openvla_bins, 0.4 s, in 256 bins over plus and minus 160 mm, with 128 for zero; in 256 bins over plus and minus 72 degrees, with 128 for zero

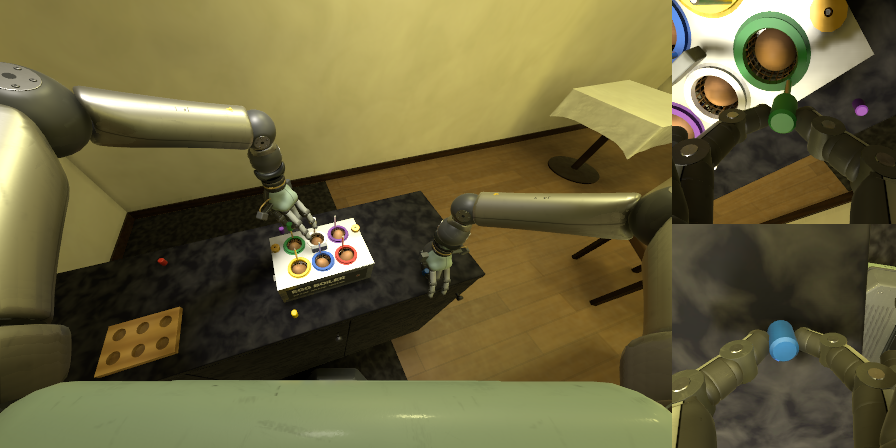R 311 162 770, 2 62 79, 22 77 -60, 13, tips 0 -17 144, 23 78 145, 0 14 147, -23 78 145. L -146 -1 695, 8 68 73, -91 -25 34, 12, tips 0 15 144, 23 -83 143, 0 -14 146, -23 -77 146. Base. Head 0 52. Camera 1613, 0 -62 -79

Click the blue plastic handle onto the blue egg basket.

128 128 128 128 128 128 0 128 128 128 128 128 128 128 128 128 128 128 128 128 128 128 128 128 128 30 128 143 132 128 128 128 128 104 140 128 128 128 128 128 128 128 128
